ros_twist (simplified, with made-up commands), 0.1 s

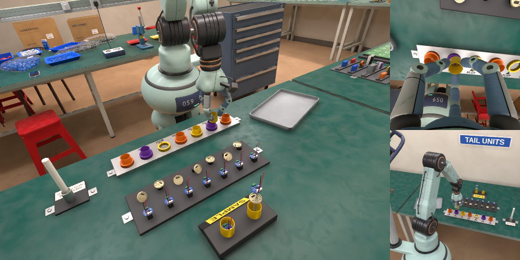R 362 -94 80, 1 1 -100, -44 -90 -1, 25, tips 0 -19 147, 18 10 146, -19 11 146. Base. Camera 853 -441 439, -72 40 -57, 54 84 -9

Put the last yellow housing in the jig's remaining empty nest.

twist: {linear: {x: -0.038, y: -0.280, z: -0.005}, angular: {x: -0.01, y: -0.02, z: -0.11}}
gripper: {position: 0.011}
thumb: {thumb_x: 0.000, thumb_y: 0.000, thumb_z: 0.000}
index: {index_x: 0.000, index_y: 0.000, index_z: 0.000}
middle: {middle_x: 0.000, middle_y: 0.000, middle_z: 0.000}
cmd_vel: {linear: {x: 0.000, y: 0.000}, angular: {z: 0.00}}
